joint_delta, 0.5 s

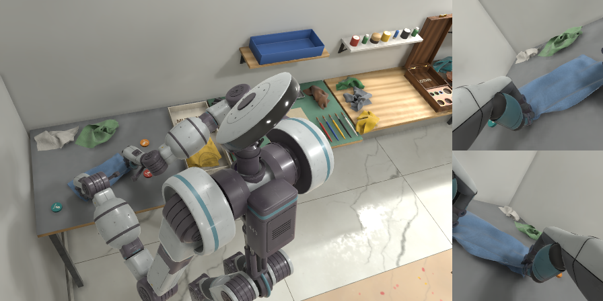R joints 83 17 -109 102 7 -75 103, 639 134 37, 26 4 -96, 96 12 26, 0, tips 21 53 152, 30 65 156, 6 55 151. L joints 15 12 7 113 4 -77 14, 599 351 21, 0 0 -100, -96 -29 0, 0, tips 20 -53 153, 31 -62 155, 5 -64 154. Torso joints 524. Base. Camera -381 511 1531, 45 -42 -78, -58 -81 10

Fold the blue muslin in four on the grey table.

Rt504528487i498476489m501496498 L503510500498520501485500t505467485i498521489m502511494 B500500500
